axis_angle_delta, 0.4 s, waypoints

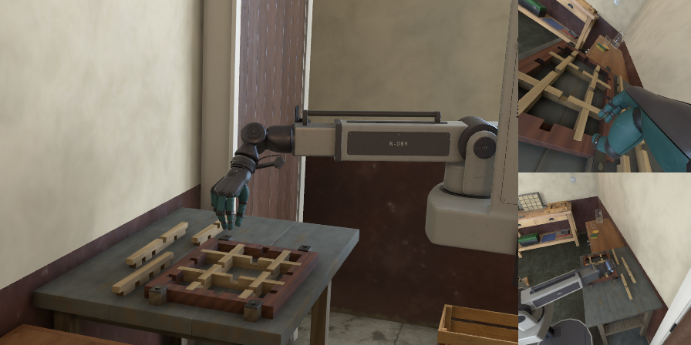R 589 303 87, -3 7 -100, 20 98 6, 30, tips 15 25 122, 24 70 123, 6 70 123, -8 32 79, -18 32 70. Base. Camera -90 1949 614, 34 -91 -22, -93 -36 3

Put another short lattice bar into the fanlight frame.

position: 3.7 -4.1 0.0; rotation: 0.06 0.25 -0.97 25.3; gripper: 3.0; thumb: 0.0 0.0 0.0; index: 0.0 0.0 0.0; middle: 0.0 0.0 0.0; ring: 0.0 0.0 0.0; little: 0.0 0.0 0.1
base: 0.0 0.0 0.0
